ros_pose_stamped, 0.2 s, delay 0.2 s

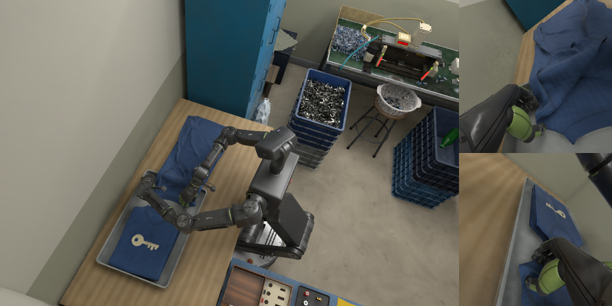R 383 199 824, 0 1 -100, 25 97 1, 35, tips 15 22 124, 21 72 126, 4 71 125, -13 71 122, -27 74 109. L 621 215 827, 0 0 -100, -44 90 0, 35, tips 15 -22 124, 21 -72 126, 4 -72 125, -13 -72 122, -28 -74 109. Base. Camera 19 808 2490, 16 -52 -84, -90 -42 9
right_pose: {position: {x: 0.3828, y: 0.1987, z: 0.8244}, orientation: {x: 0.126, y: 0.992, z: 0.003, w: 0.001}}
right_gripper: {position: 0.0351}
right_thumb: {thumb_x: 0.0154, thumb_y: 0.0217, thumb_z: 0.1242}
right_index: {index_x: 0.0210, index_y: 0.0721, index_z: 0.1255}
right_middle: {middle_x: 0.0038, middle_y: 0.0715, middle_z: 0.1253}
right_ring: {ring_x: -0.0128, ring_y: 0.0713, ring_z: 0.1217}
right_little: {little_x: -0.0273, little_y: 0.0737, little_z: 0.1088}
left_pose: {position: {x: 0.6211, y: 0.2146, z: 0.8273}, orientation: {x: -0.223, y: 0.975, z: 0.000, w: 0.002}}
left_gripper: {position: 0.0351}
left_thumb: {thumb_x: 0.0152, thumb_y: -0.0217, thumb_z: 0.1243}
left_index: {index_x: 0.0207, index_y: -0.0718, index_z: 0.1257}
left_middle: {middle_x: 0.0040, middle_y: -0.0717, middle_z: 0.1254}
left_ring: {ring_x: -0.0126, ring_y: -0.0716, ring_z: 0.1215}
left_little: {little_x: -0.0277, little_y: -0.0738, little_z: 0.1092}
base: {forward: 0.0000, left: 0.0000, turn_left: 0.000}

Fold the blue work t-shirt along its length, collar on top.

right_pose: {position: {x: 0.3833, y: 0.1983, z: 0.8344}, orientation: {x: 0.127, y: 0.992, z: 0.003, w: 0.001}}
right_gripper: {position: 0.0348}
right_thumb: {thumb_x: 0.0153, thumb_y: 0.0215, thumb_z: 0.1241}
right_index: {index_x: 0.0207, index_y: 0.0714, index_z: 0.1255}
right_middle: {middle_x: 0.0038, middle_y: 0.0723, middle_z: 0.1257}
right_ring: {ring_x: -0.0129, ring_y: 0.0713, ring_z: 0.1216}
right_little: {little_x: -0.0272, little_y: 0.0740, little_z: 0.1088}
left_pose: {position: {x: 0.6209, y: 0.2144, z: 0.8368}, orientation: {x: -0.223, y: 0.975, z: -0.001, w: 0.002}}
left_gripper: {position: 0.0346}
left_thumb: {thumb_x: 0.0153, thumb_y: -0.0219, thumb_z: 0.1243}
left_index: {index_x: 0.0207, index_y: -0.0716, index_z: 0.1257}
left_middle: {middle_x: 0.0042, middle_y: -0.0721, middle_z: 0.1253}
left_ring: {ring_x: -0.0125, ring_y: -0.0722, ring_z: 0.1224}
left_little: {little_x: -0.0275, little_y: -0.0738, little_z: 0.1090}
base: {forward: -0.0001, left: -0.0002, turn_left: 0.000}
